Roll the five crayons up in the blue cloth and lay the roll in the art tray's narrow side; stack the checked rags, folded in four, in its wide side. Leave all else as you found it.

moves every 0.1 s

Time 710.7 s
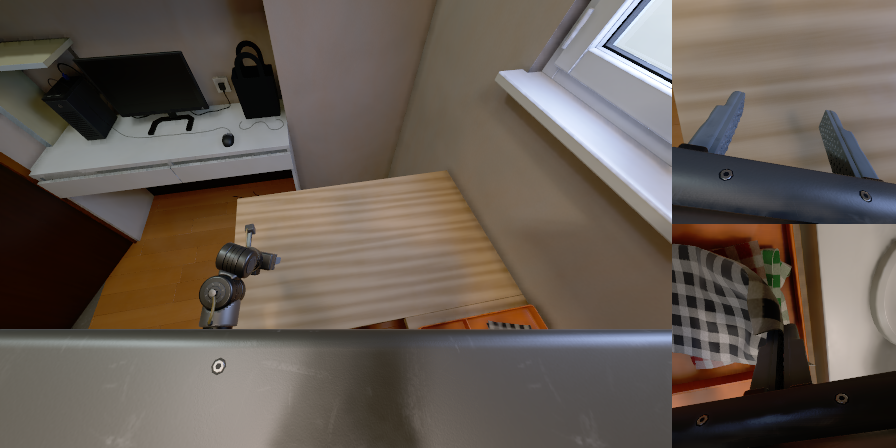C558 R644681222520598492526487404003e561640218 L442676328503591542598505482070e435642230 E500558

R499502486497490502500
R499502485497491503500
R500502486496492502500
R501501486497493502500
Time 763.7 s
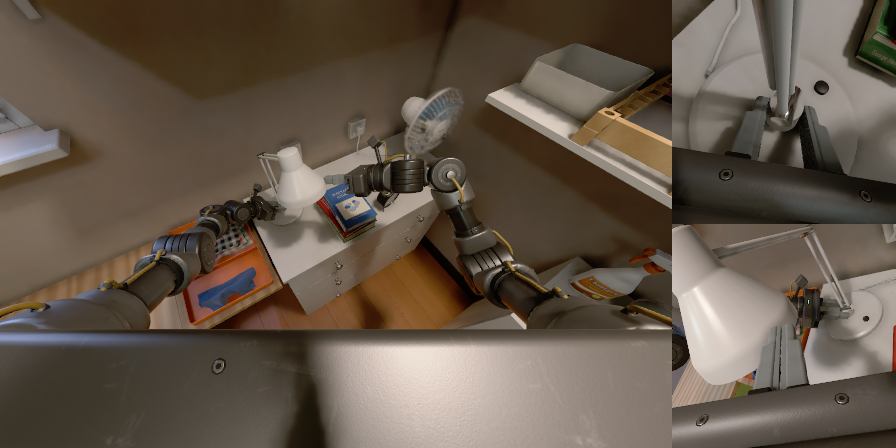C558 R493614360412537530545544578000e585619298 L443691396553562558574499433030e416615304 E500558

R493504499
R493504500
R493504500500500499500
hold
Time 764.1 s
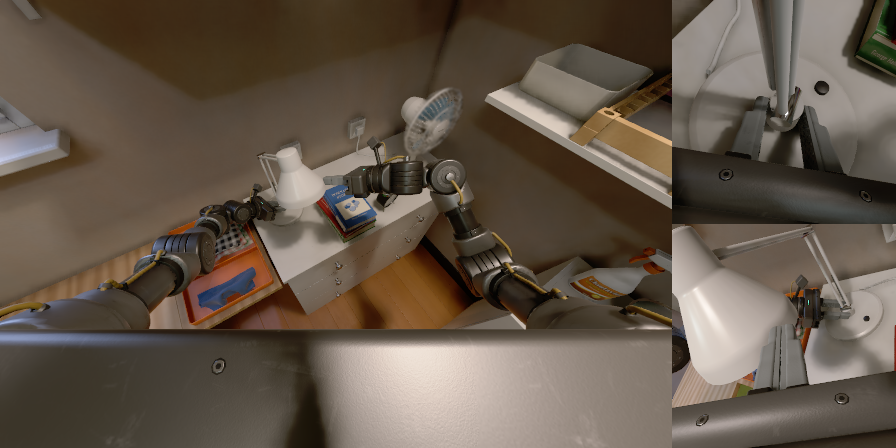C558 R493614359412537531546544577000e585620298 L443691396553562558574499433030e415615304 E500558

hold
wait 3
R493504500
R491504499
R490504498
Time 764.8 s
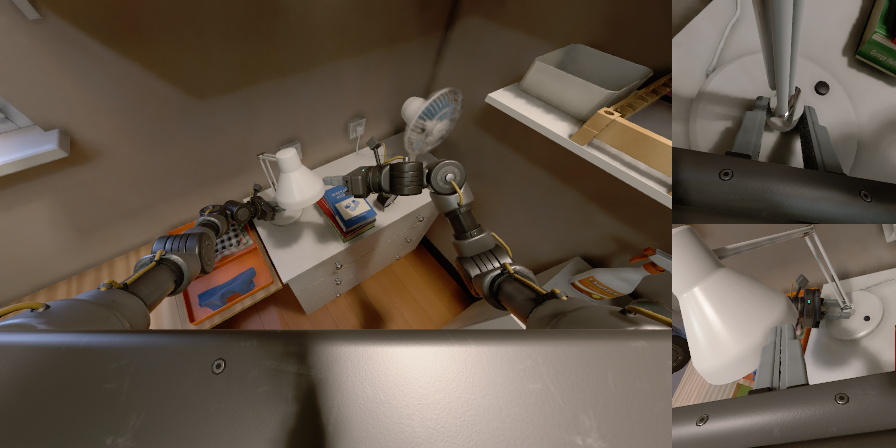C558 R492614359412537531546544577000e584620297 L443691396553562558574499433030e415615304 E500558

R489505498
R489505498500501499500
R488505497
R487505496
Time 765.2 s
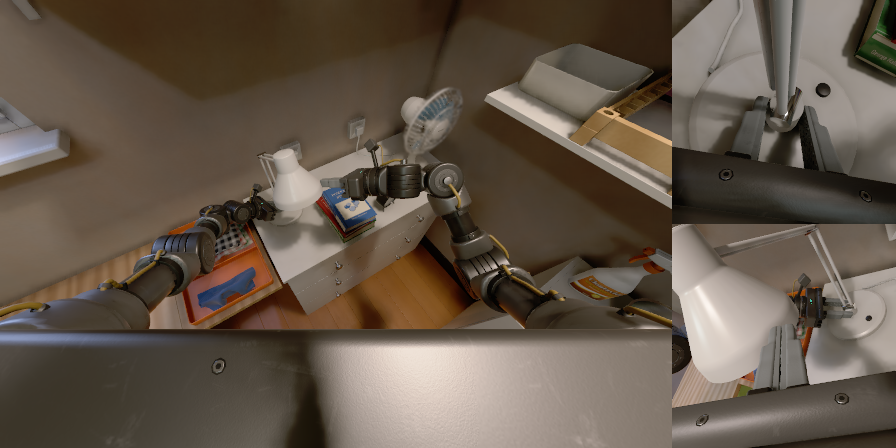C558 R490614357413537532547544577000e583621296 L443691396552562558574499433030e415615305 E500558

R487505496 L496500506
R488505496499501499500
R489505497
R489505498500501500500
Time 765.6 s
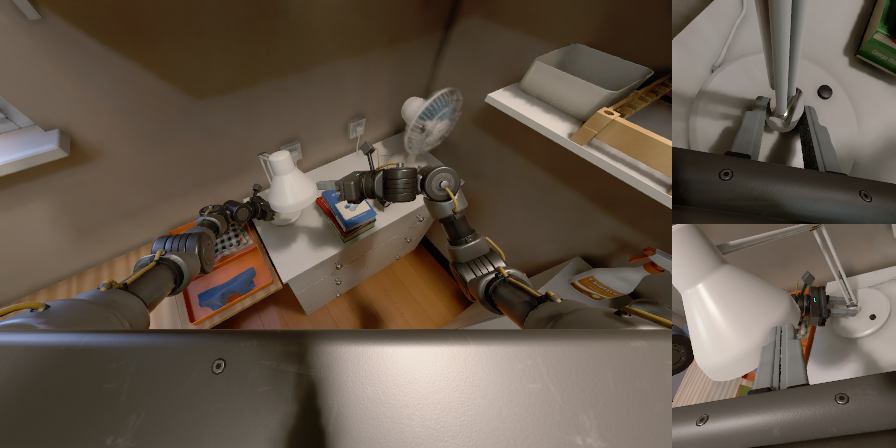C558 R488613355413537533547544576000e582622296 L443691396552562558574500433030e415615305 E500558

R488505498
R488505499500501499500
R489506500
hold
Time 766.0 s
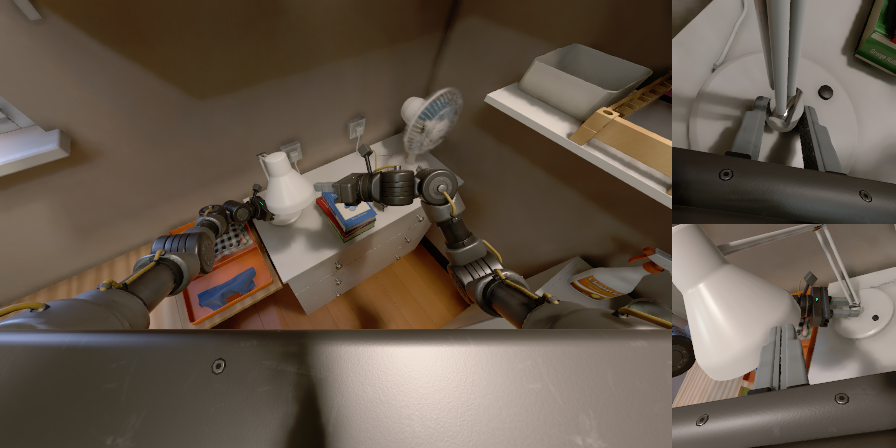C558 R487613353413536534548544576000e580623295 L443691396553562558574500433030e415615305 E500558

R492507503
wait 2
R493506503
hold
R495505504
R497504504
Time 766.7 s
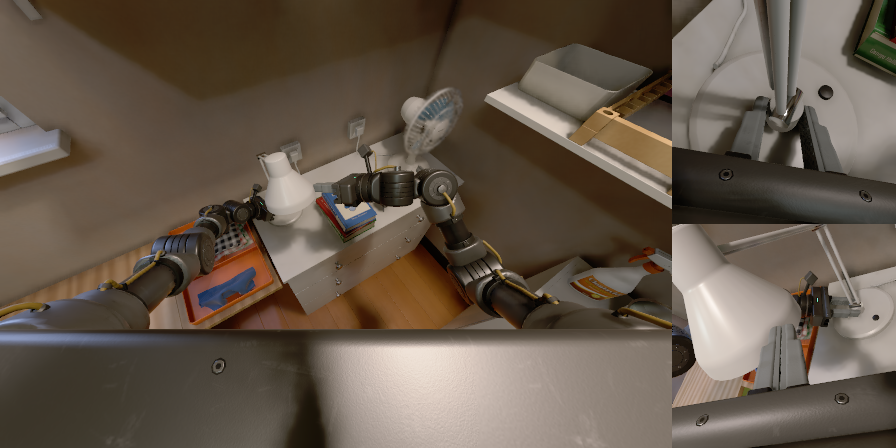C558 R487613353413537534548544576000e581624295 L443691396553562558574500433030e415615305 E500558

R499502504
R500501503
R502500502
R505500501499500500508
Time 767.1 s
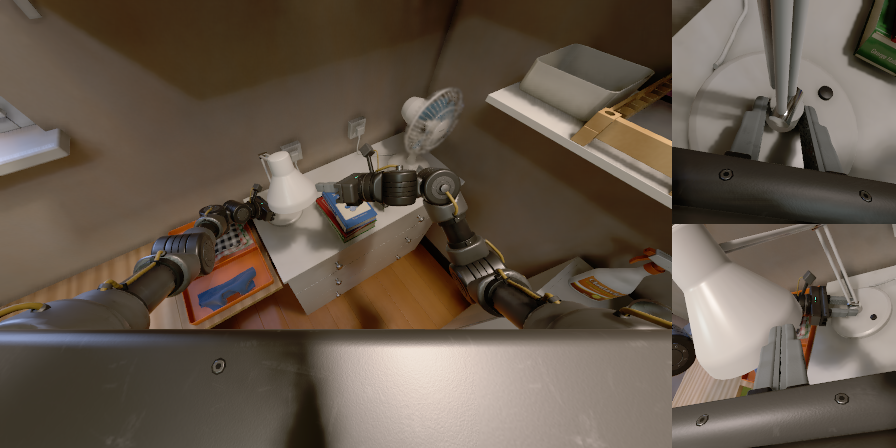C558 R488613353414537534548544576000e582623294 L443691395553562558574499433030e416615304 E500558

R512501501
R518502502500500500512
R525504502
R529506502500500500506
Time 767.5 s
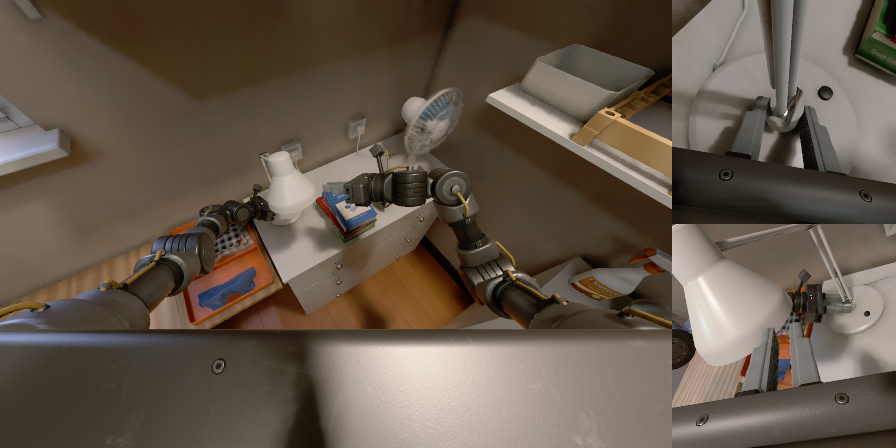C558 R495613353414537534548544576012e588623293 L444691395553562558574499433030e416615304 E500558

R534507501
R535506501500500500506
R534505502
R530506502500500500506
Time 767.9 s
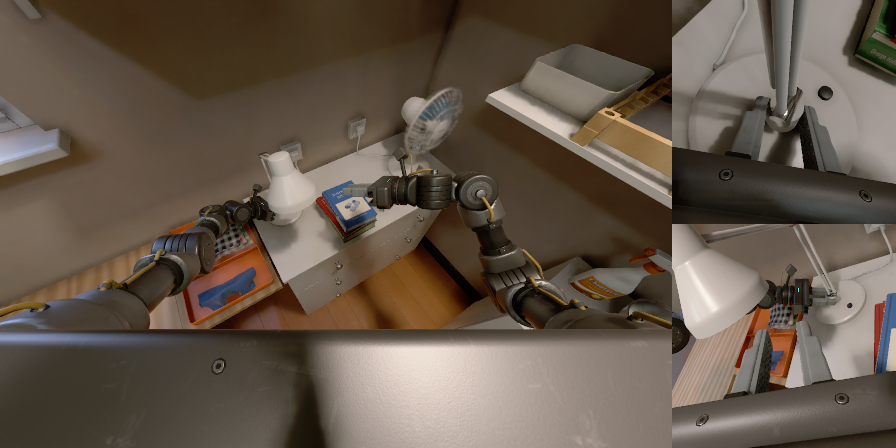C558 R509616352414537534549544576024e599622288 L444691395553562558574499433030e416615304 E500558

R523505502
R515504501
R507502502
hold
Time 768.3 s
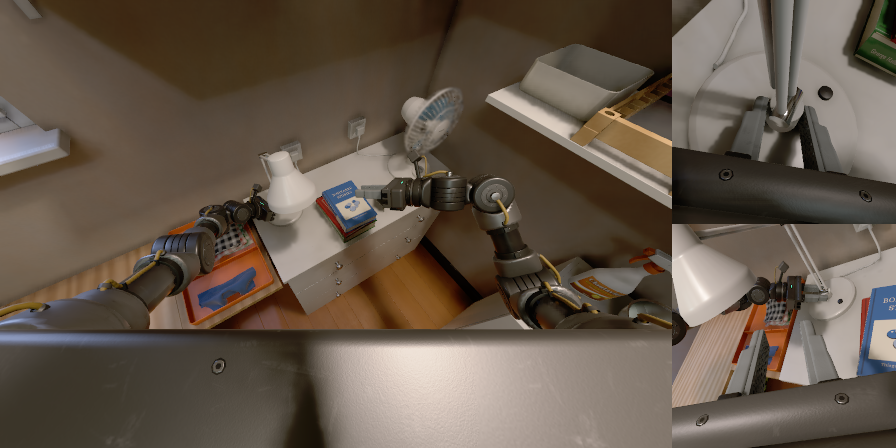C558 R516617352414537534549544576030e605621285 L444691395553562558574499433030e416615304 E500558

hold
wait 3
R500501503
hold
R500501503
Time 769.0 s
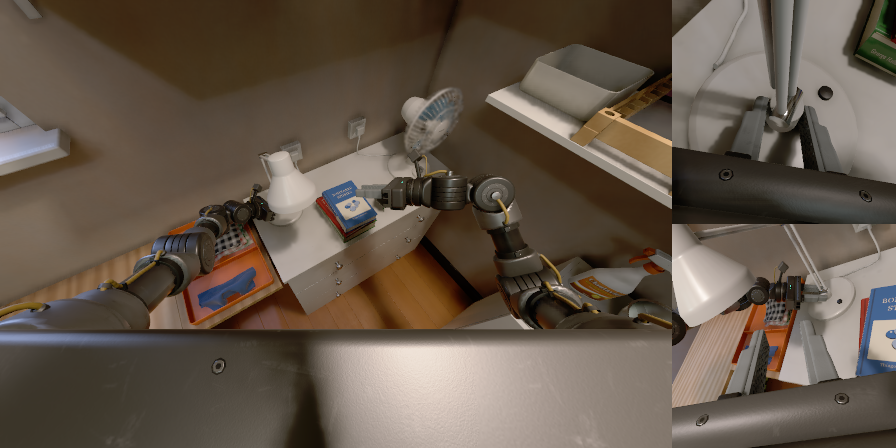C558 R517617353414537534549544576030e605621285 L444691395553562558574499433030e416615304 E500558

hold
hold
L498500505
L498500503
L499500502
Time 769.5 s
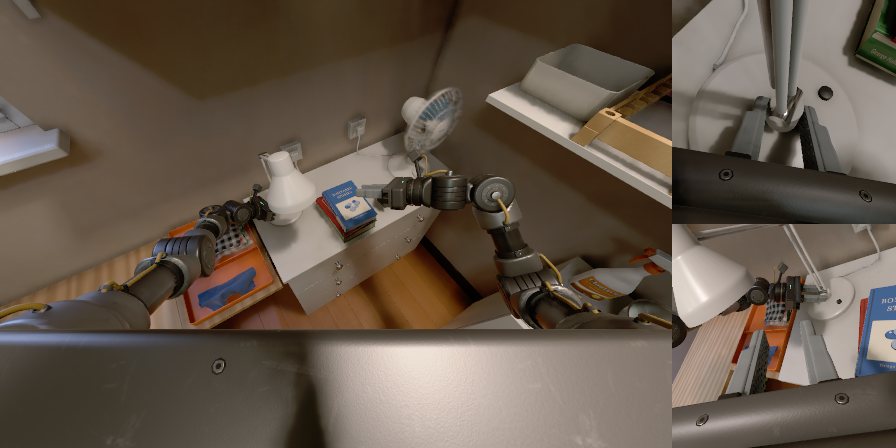C558 R517617353414537534549544576030e605621285 L444691395553562558574499433030e416616302 E500558

L500500500
L500500500501499500500
L500500500501499500510
L500500500500500500509
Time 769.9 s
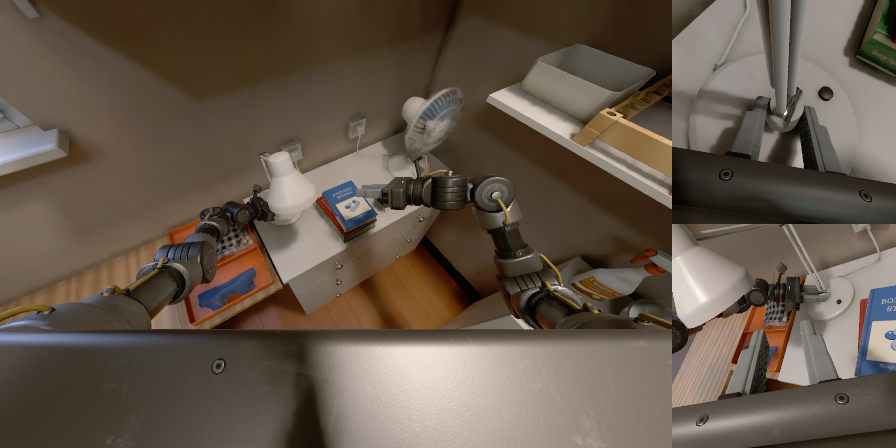C558 R517617353414537534549544576030e605621284 L444691394552561559575500434030e417618300 E500558

hold
hold
L500499501500500500519
hold
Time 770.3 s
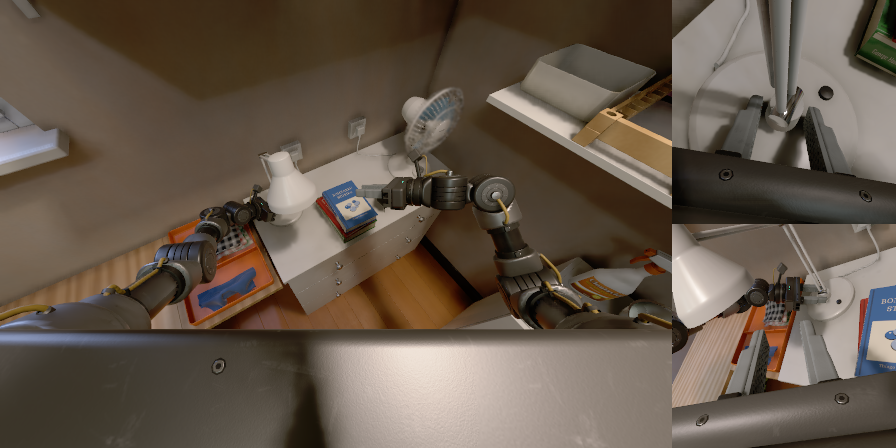C558 R517617353414537534549544576030e605621284 L444691394552562559575500434042e417618300 E500558

hold
hold
L500500499
L499498498
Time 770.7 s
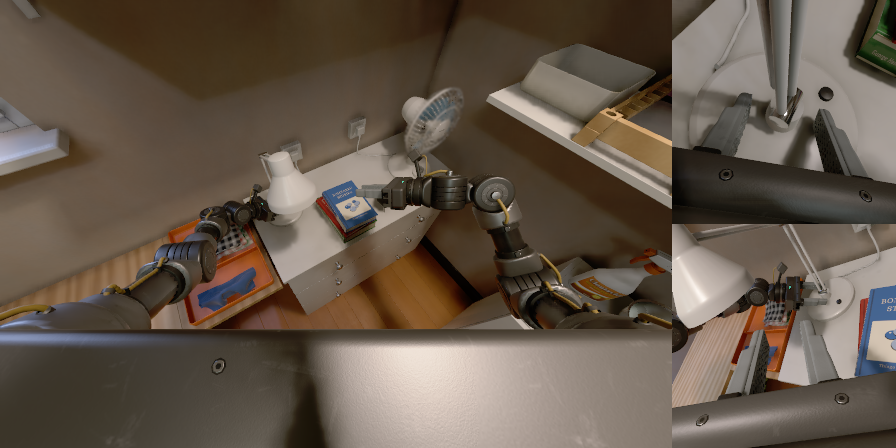C558 R517617353414537534549544576030e605621284 L444691395552562559575500434058e417618300 E500558

L497496496
L494492493
L491490490500500500503
L489487488
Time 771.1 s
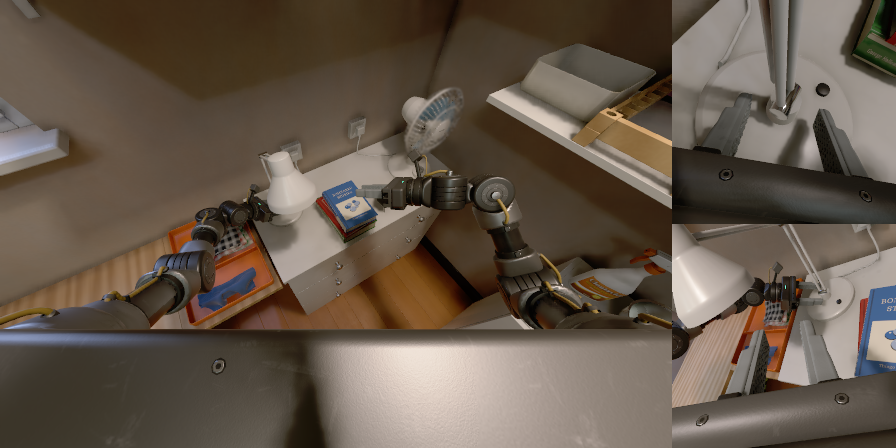C558 R517617352414537534549544576030e605621284 L442688392552562559575500434058e415622294 E500558

L488486486501500500504
L488486485
L488486485500500500500e496510482
L487487484498498501500
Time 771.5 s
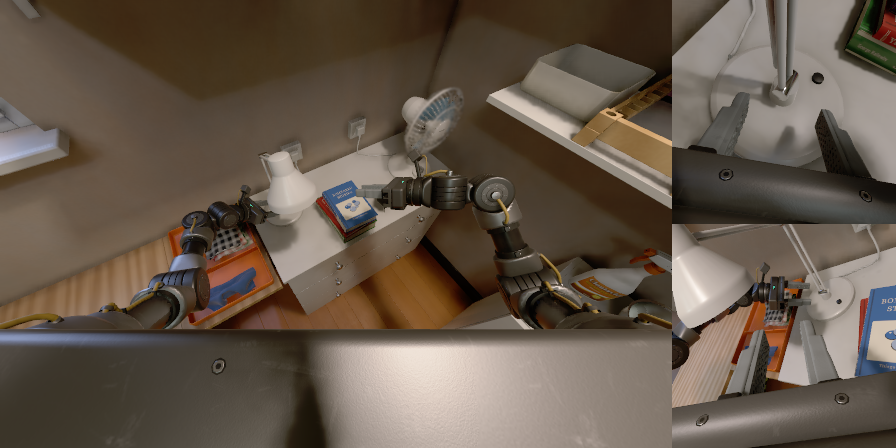C558 R517617353414537534549544576030e605621284 L437683387552562559575500434062e413627286 E500558

L485487480496496502503
L483487476495494503500
L482486473494493504500
L481486471494492504500
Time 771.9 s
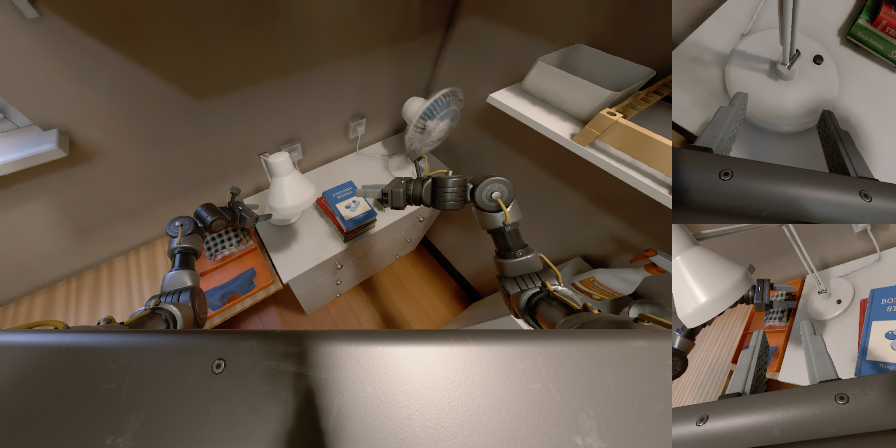C558 R517617353414537534549544576030e605621284 L430677377544568559580499440065e412632275 E500558

R500500500 L481486471494491504503
L483488474493492504500
L485490477493492504500
L488492483494493504500e501503493
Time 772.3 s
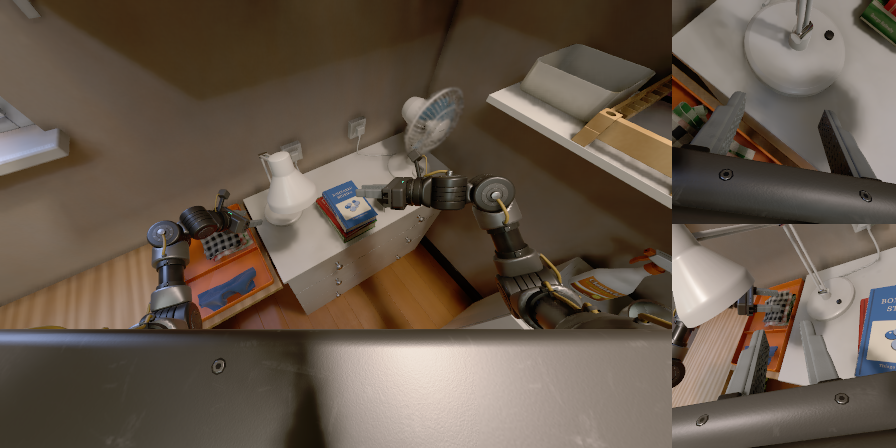C558 R517617353414537534549544576030e605621285 L423672366533575557587499450068e410635267 E500558

L492496488495495503500
L497498494497497502500
L499499498499499501503
hold
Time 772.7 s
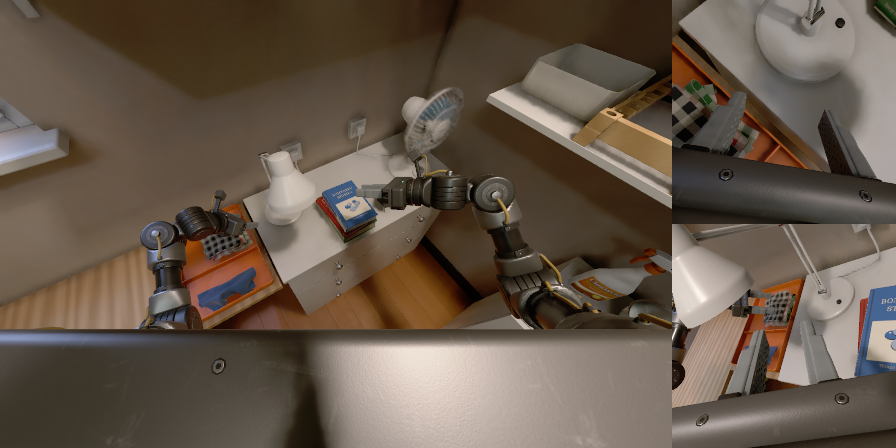C558 R517617353414537534549544576030e605621284 L421670363528579555589500455068e411635266 E500558

hold
hold
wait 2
R502501499499500499505 L499501497498501502496
R503502498499500498510 L497501492496503505500e488496501
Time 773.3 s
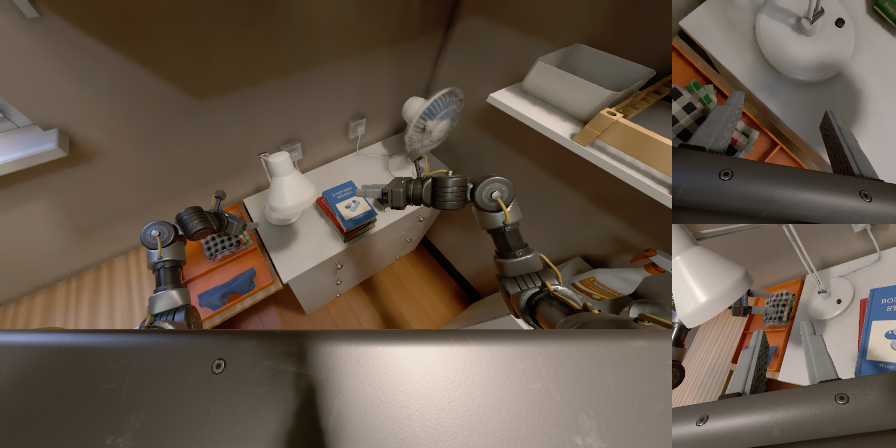C558 R517617353414537534549544576030e605621285 L421670363528579555589500455071e410635266 E500558

R506504497499500496500 L495502486495504507496e479493499
R508505495498500496505 L493503480494505508500e474492496
R511506494498500496500 L492504474493506509497e472491494
R513507493498500495505 L491504471493506510500e470489494
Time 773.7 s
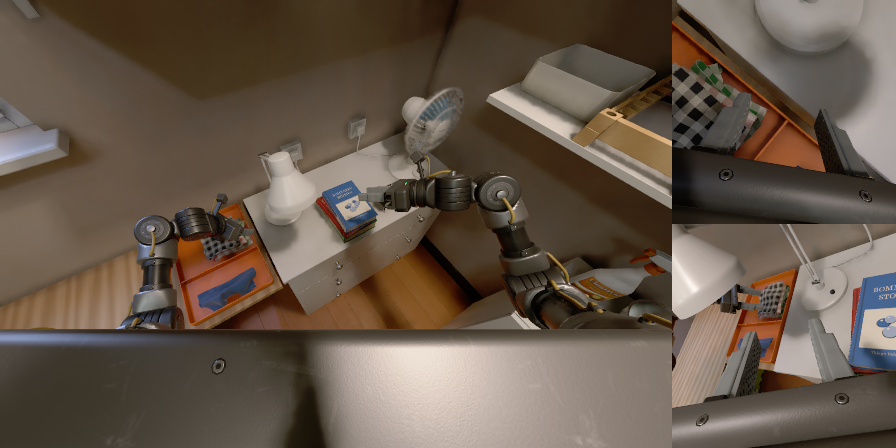C558 R520619351416543533551543574045e608619284 L418672355521586546585507448060e401632265 E500558

R516509492498499495500e516492497 L490504468493506510497e466486493
R517510491498499495505e521489496 L489505465492506511500e458480494
R517510491498500495500e520490494 L489505464492507511496e453473497
R517511491498500494505 L490505464492507511500e454468501
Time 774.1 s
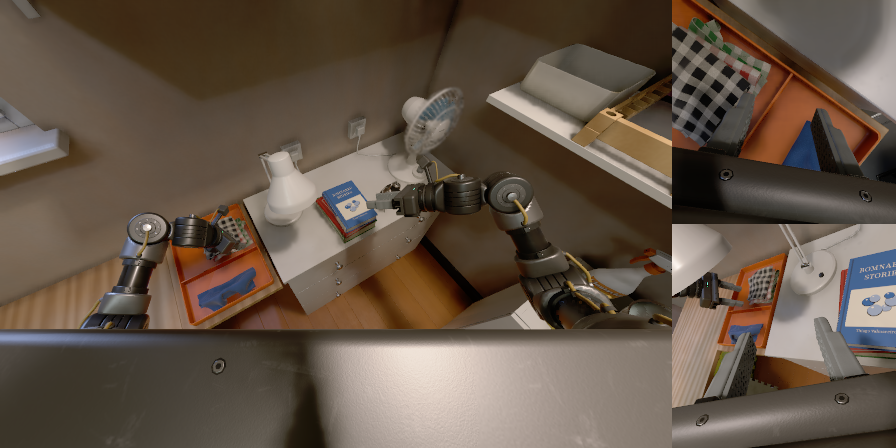C558 R527623347419550531554541574055e615615283 L414674341511593536579514440053e385624262 E500558

R517511490498500494500 L491505465492506510497e460467506
R517512490498500495506e517491493 L492506466492506510500e466469508
R518515490498500494500 L493507468497506510497e472474500
R519518488497500493506 L494509468501507511500e476480490
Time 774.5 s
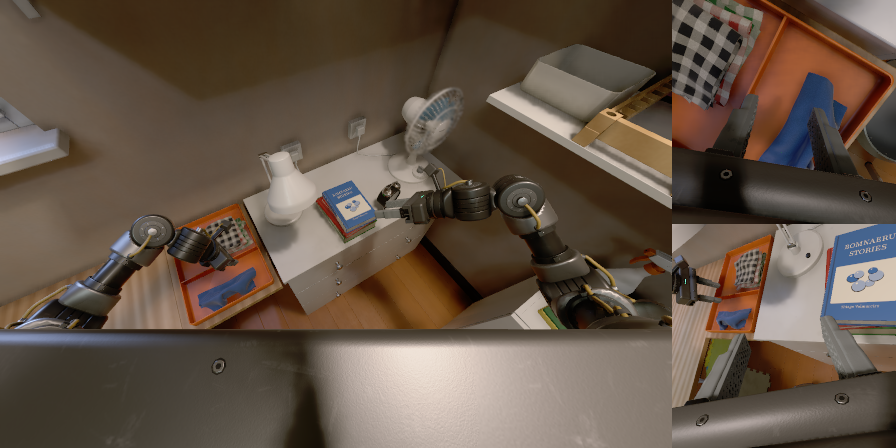C558 R533627344423556530557539573066e622612279 L411676329500596527572519433047e371612263 E500558

R520522486497500492500e515493490 L495512466504507511496e480485482
R521525484497500492506e521488488 L496514464505507511500e484490475
R520525485497500492500e519489488 L497514466504506510497
R519524486497500493500 L498513470504505509500
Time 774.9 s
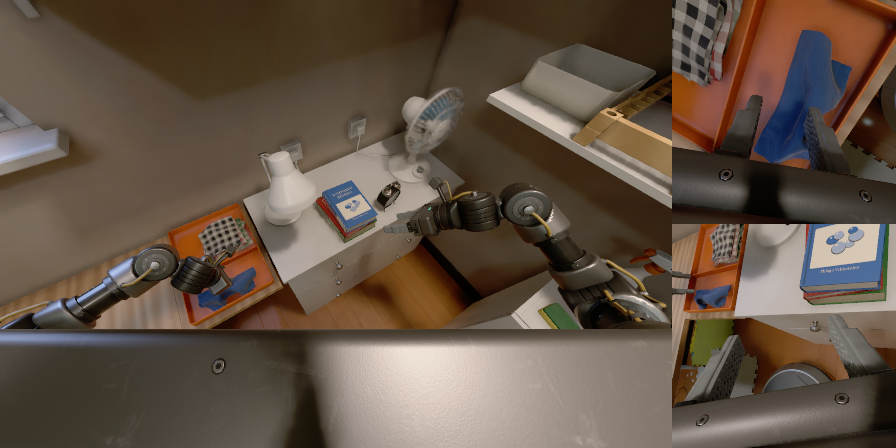C558 R542638338430566527561535571078e629608275 L409681314487593534560534428040e364608254 E500558

R516521488497500494506 L499511477504505508497
R513517491498500495500 L499509482503504506500
R510513493499500496500 L499506486502503505500e489486497
R508511495499500496500 L500506489502503504500
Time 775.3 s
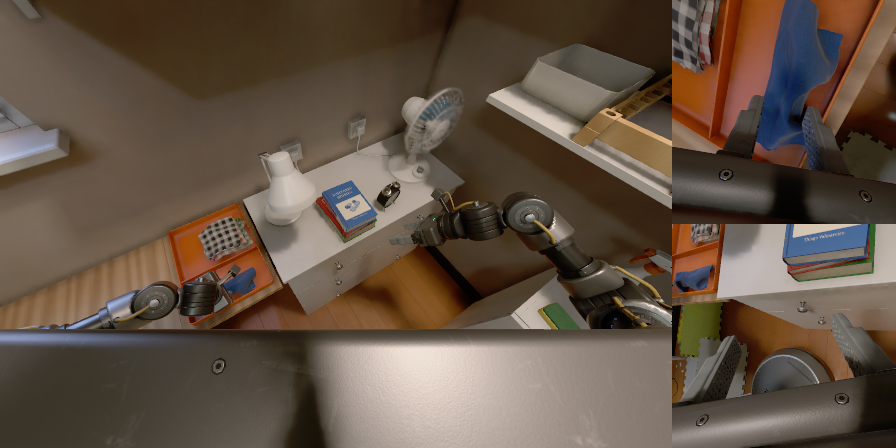C558 R547644334435571525563533570084e631608271 L408685306481591538553542426037e360605247 E500558

R507510495498500497500 L499505491502502504500
R504506497 L497502495502501503500e500501496
Le506510481
L500500499e510515472
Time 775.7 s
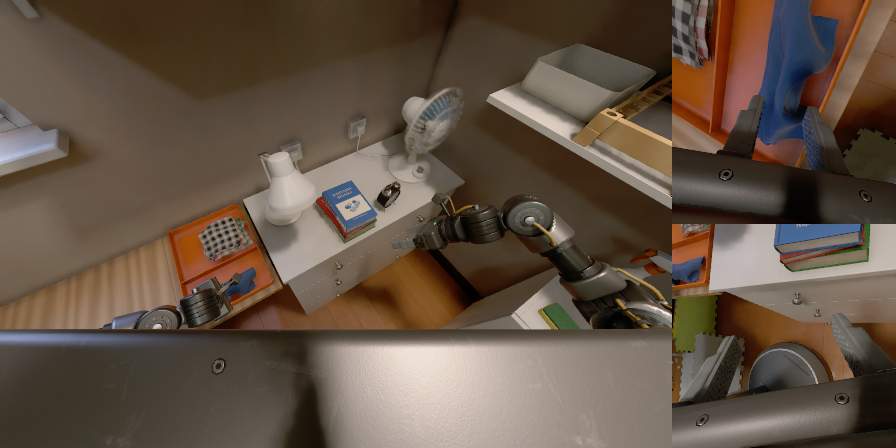C558 R549648332437574524564532569084e632607270 L407687302477589540549546426037e360604244 E500558

Le512516472
R500500500 Le514517471
Le516517471
Le519517471
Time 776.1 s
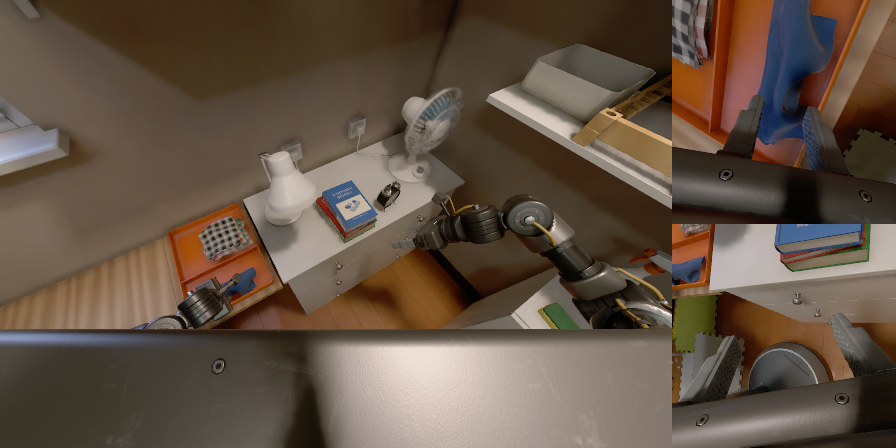C558 R549648332437574524564532569084e632607271 L408687302478589540549546426037e366611233 E500558

Le523518470
Le526519471
Le529519471
Le533519472
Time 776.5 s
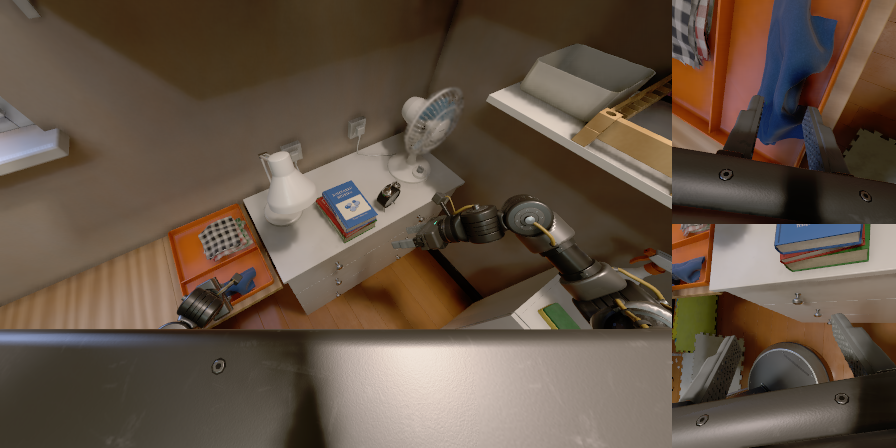C558 R549648332437574524564532569084e632607271 L408687302478589540549546426037e376619220 E500558

R501502499500500499506 L501501501501501501497e525514483
R504506497499500497500 L501503497502502504500e504504504
R505507496499500496500 L498503494502502505500e489497516
L495502494501501504500e489496512
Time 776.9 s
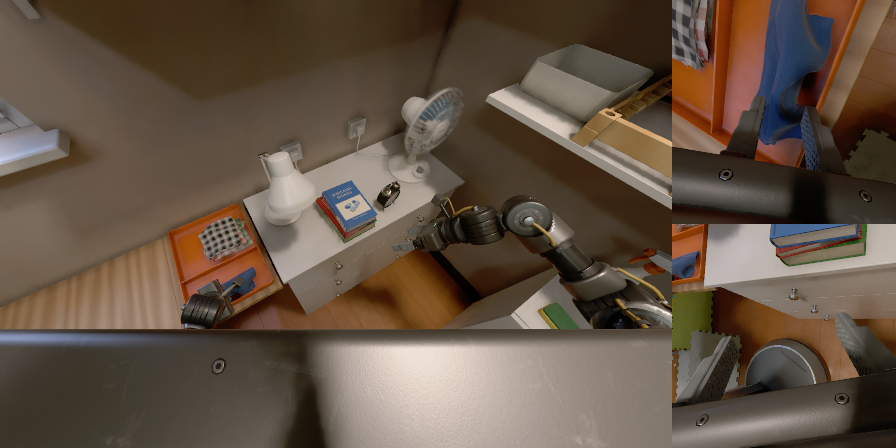C558 R550649331439576524565531569090e632607271 L408688301475587542546549426034e380622219 E500558

hold
hold
hold
R501500500
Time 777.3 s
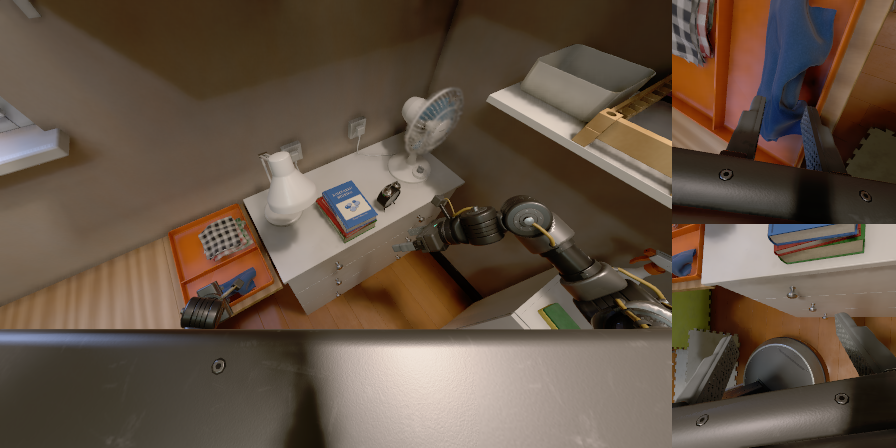C558 R551650331440576524566530569090e632607271 L407688300474587543545550426034e379621220 E500558

hold
hold
hold
hold
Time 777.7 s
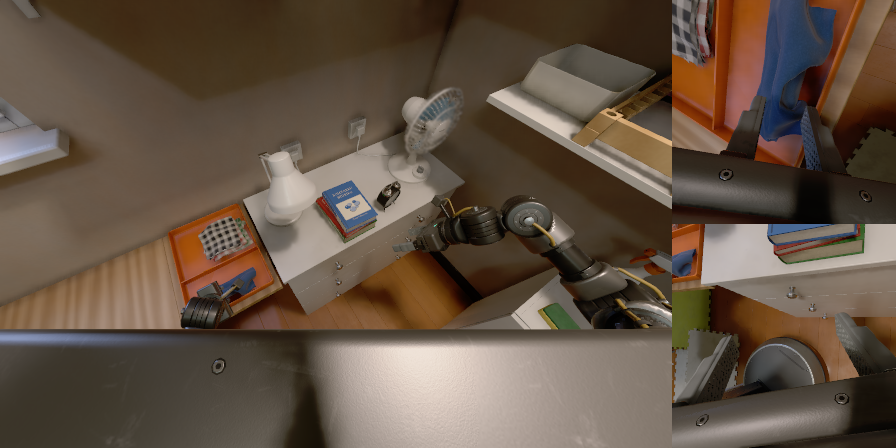C558 R551650331440576524566530569090e632607271 L407688300474587543545550426034e379621220 E500558

hold
hold
R500500499
R501499498
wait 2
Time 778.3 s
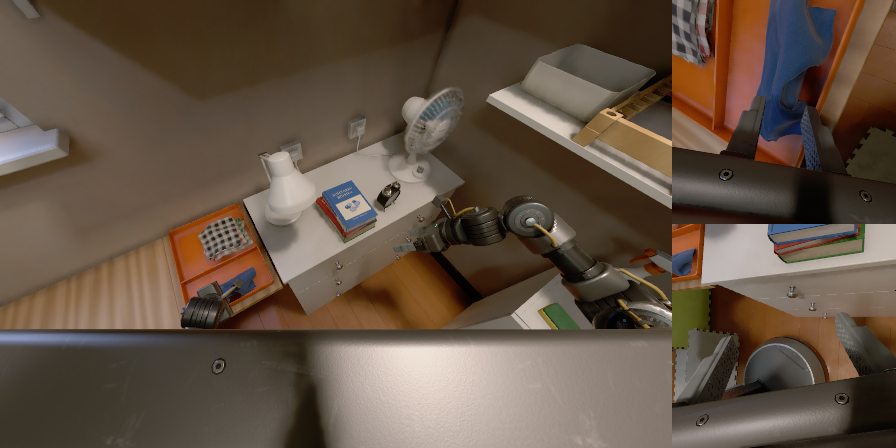C558 R551649331440576524566530569090e633607270 L407688300474587543545550426034e379621220 E500558

hold
L499502502
L497505505
L495508507
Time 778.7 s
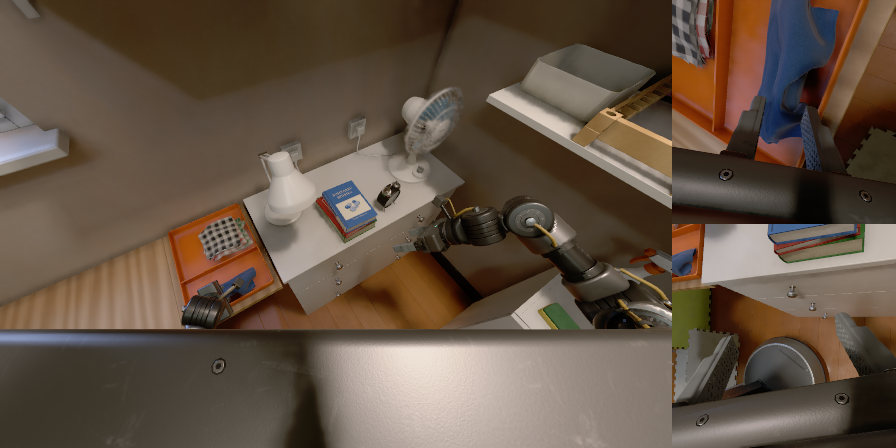C558 R551649331440576524566530569090e632607270 L407689301474587543545550426034e379621220 E500558

L494510508
L494513509
L494515510
L495515509
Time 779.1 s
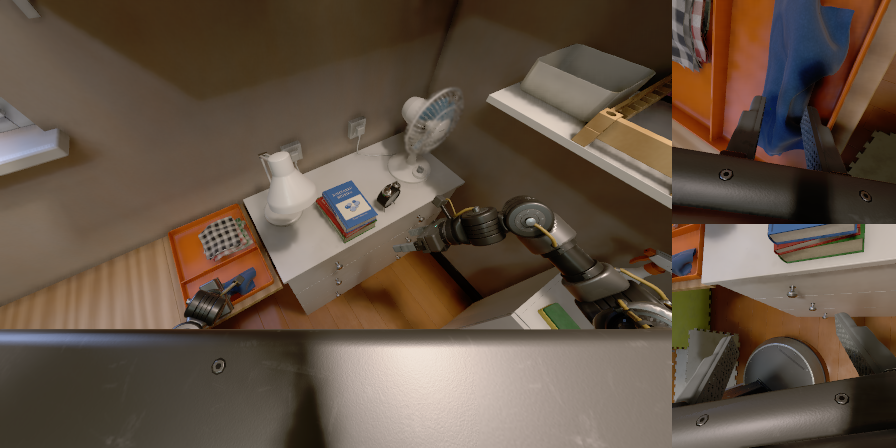C558 R551649331440576524566530569090e633607270 L404695306474587543545550426034e380622220 E500558

L496512507
L498507504
hold
hold
L500500500500500500496
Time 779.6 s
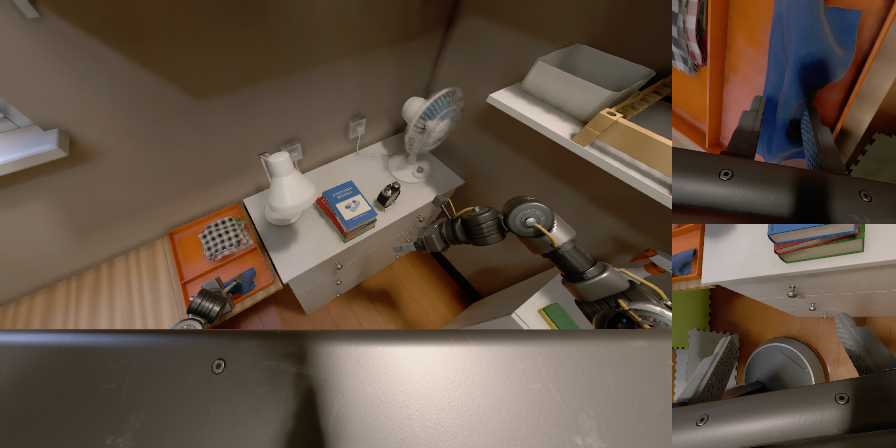C558 R551649331440576524566530569090e633607270 L403697307474587543545550426034e382623221 E500558

hold
hold
L500500500500500500496
hold
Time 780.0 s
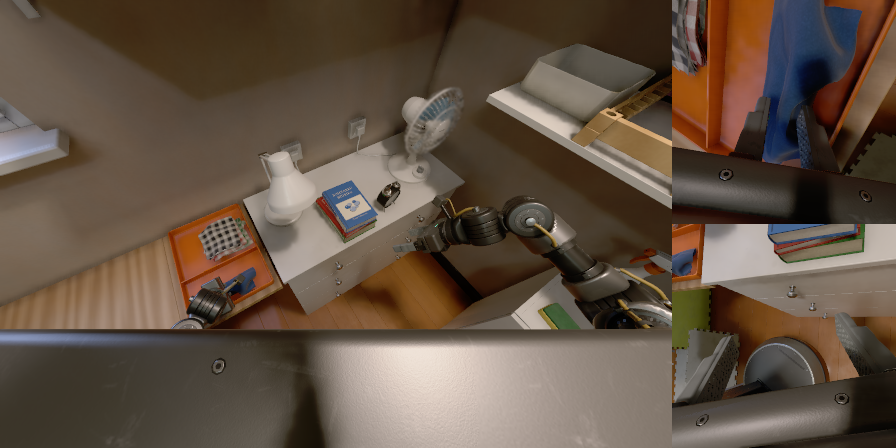C558 R551649331440576524566530569090e633607270 L403697307474587543545550426026e382623221 E500558

hold
L500499500500500500496
hold
L500500500500500500496
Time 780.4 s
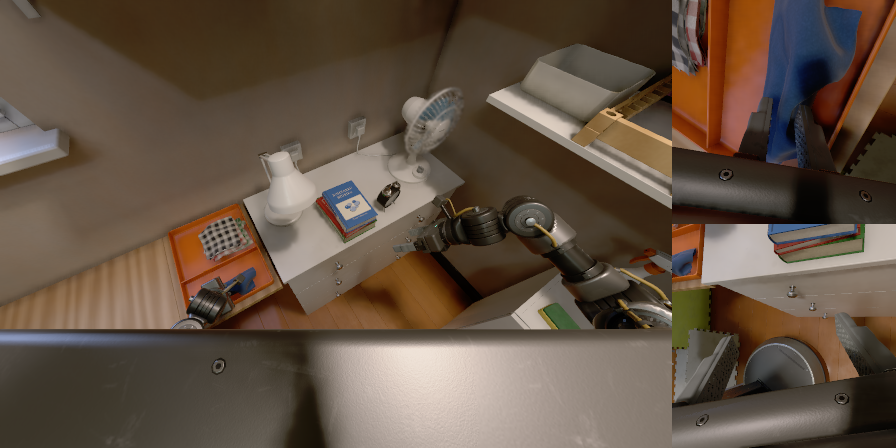C558 R551649331440576524566530569090e632607270 L403697307474587543545550426022e382623221 E500558

hold
L500500500500500500496
hold
L500500500500500500497
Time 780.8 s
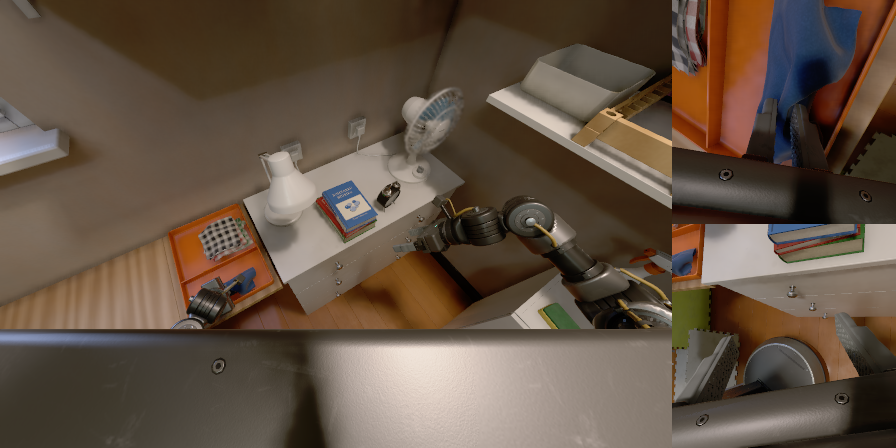C558 R551649331440576524566530569090e632607270 L403697307474587543545550426014e382623221 E500558

hold
L500500500500500500497
hold
L500500500500500500497
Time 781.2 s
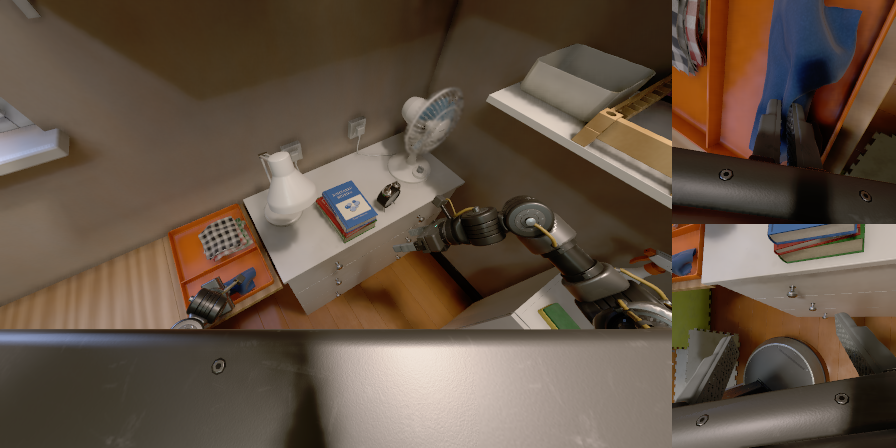C558 R551649331440576524566530569090e633607270 L403697307474587543545550426008e382623221 E500558

hold
hold
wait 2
L500500500500500500506
hold
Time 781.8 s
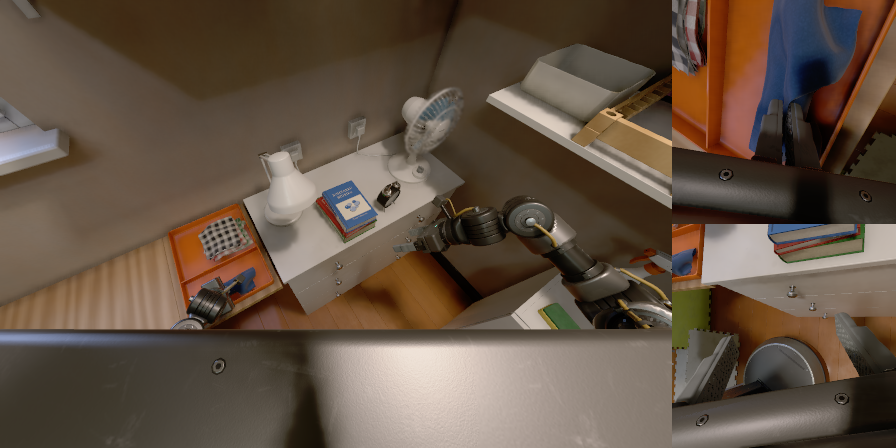C558 R551649331440576524566530569090e633607270 L403697307474587542545550426006e382623221 E500558

hold
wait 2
L500497502499500499500
L499495503497500498500
L497492506495500497500
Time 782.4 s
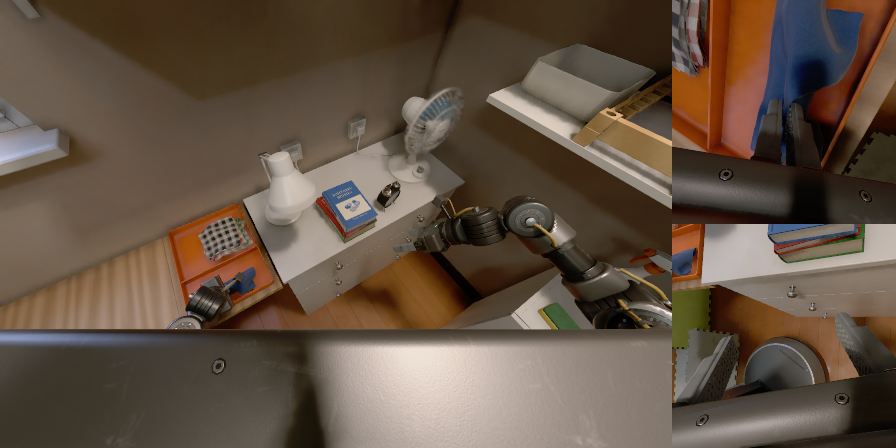C558 R551649331440576524566530569090e632607270 L403696308475588541546548425006e382623221 E500558

L496490507494500496500
L495488509494500496500
L495490509493500496500
L494492510493501496500e558530515
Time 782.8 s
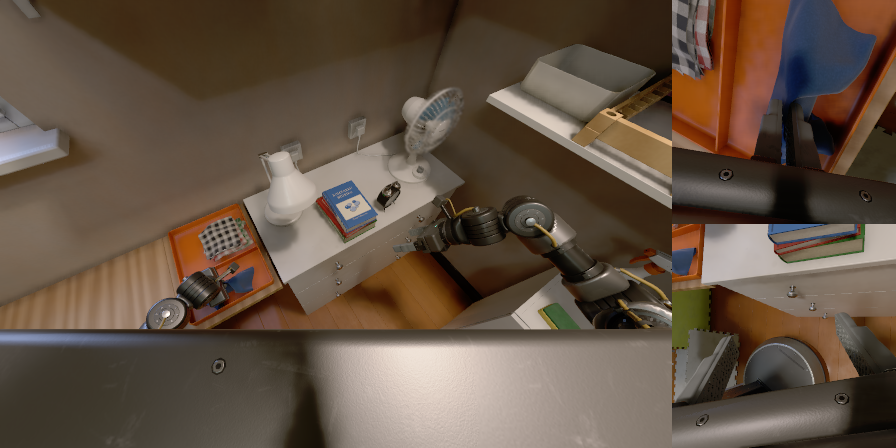C558 R551649331440576524566530569090e633607270 L401692311480592534548539422006e394630219 E500558

R500500500 L493495510492500496500
L492496512492500496500
L493497512492500496500
L494497511492501496500
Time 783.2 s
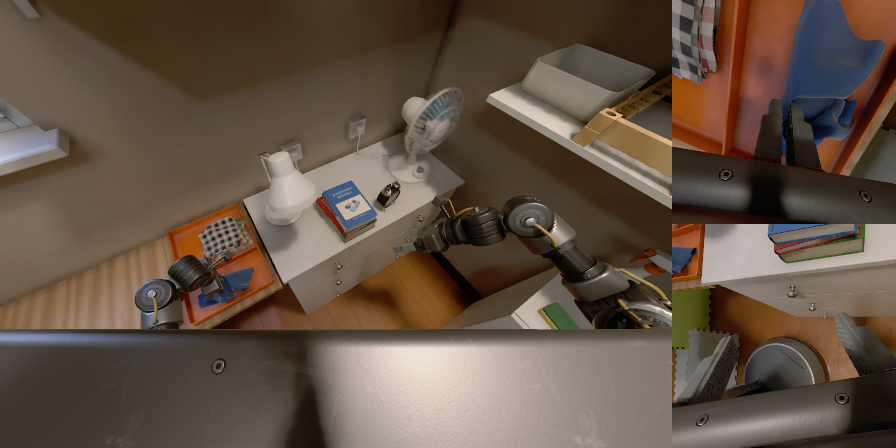C558 R551649331440576524566530569090e632607270 L398691315485596525550529419006e420641235 E500558

L497498507493501497500
L500499504
L499499501498500500500
hold
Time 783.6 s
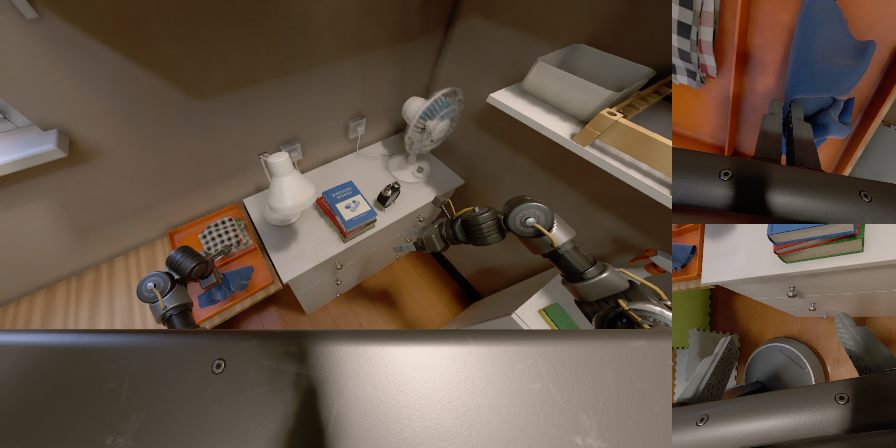C558 R551649331440576523566530569090e632607270 L397690317489598518551521416006e431642247 E500558

L499500500
hold
hold
hold
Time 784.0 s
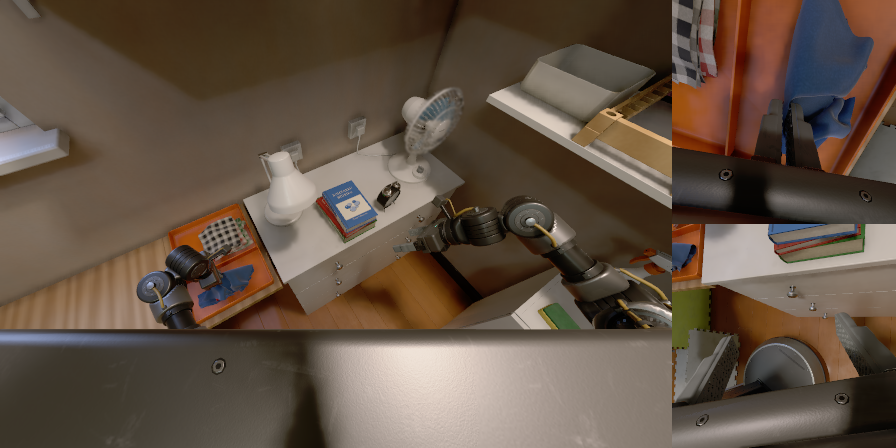C558 R551649331440576524566530569090e632607270 L398690318489598518551521416006e431642247 E500558

hold
hold
L499501501
L498503503501500500500
L498506505
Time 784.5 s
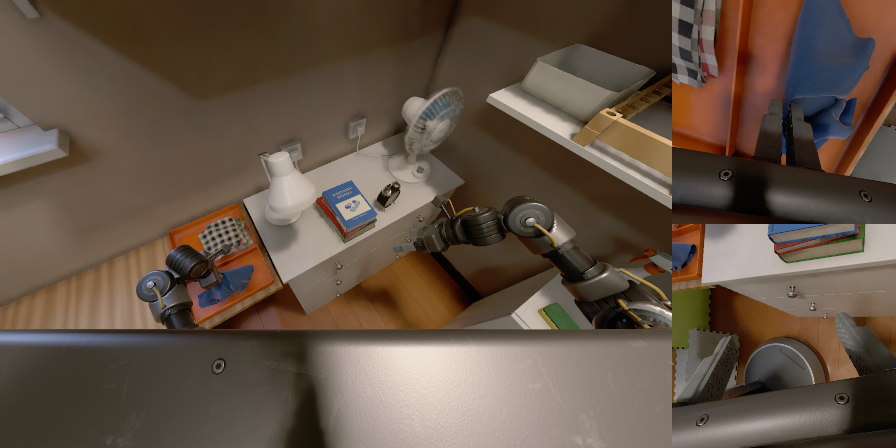C558 R551649331440576524566530569090e632607270 L397691318489598518551521416006e429642246 E500558

L498509505501500500500
L497509504
L498510503501500500500
L499510502502500501500
